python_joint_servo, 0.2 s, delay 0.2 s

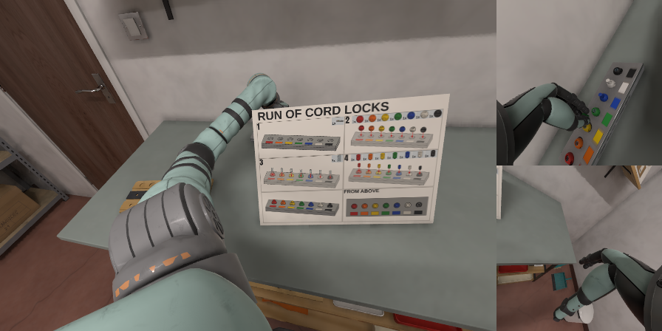R joints 104 82 -65 132 -130 103 -135, 429 -185 278, -1 -1 -100, 100 0 -1, 81, tips 13 -10 103, 18 89 104, 3 90 105. L joints 19 63 18 74 73 -85 35, 484 647 71, -1 -1 -100, -88 -47 1, 3, tips 12 -31 105, 20 -45 105, 5 -48 105. Torso joints 228. Base. Head 62 39. Camera 107 77 517, 26 68 -68, 88 -46 -13
right.servo_j([1.816, 1.426, -1.133, 2.310, -2.261, 1.790, -2.365])
right.gripper.move(0.081)
right.move_thumb(0.013, -0.010, 0.103)
right.move_index(0.018, 0.089, 0.104)
right.move_middle(0.003, 0.090, 0.105)
left.servo_j([0.329, 1.101, 0.319, 1.300, 1.281, -1.486, 0.617])
left.gripper.move(0.003)
left.move_thumb(0.012, -0.031, 0.105)
left.move_index(0.020, -0.045, 0.105)
left.move_middle(0.005, -0.048, 0.105)
torso.move(0.228)
base.move(0.000, 0.000, 0.000)
head.move(1.091, 0.688)

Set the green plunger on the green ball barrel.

right.servo_j([1.817, 1.427, -1.132, 2.312, -2.259, 1.790, -2.364])
left.servo_j([0.404, 1.078, 0.262, 1.237, 1.201, -1.449, 0.649])
left.gripper.move(0.001)
left.move_thumb(0.012, -0.032, 0.104)
left.move_index(0.019, -0.045, 0.105)
left.move_middle(0.005, -0.048, 0.104)
head.move(1.089, 0.687)
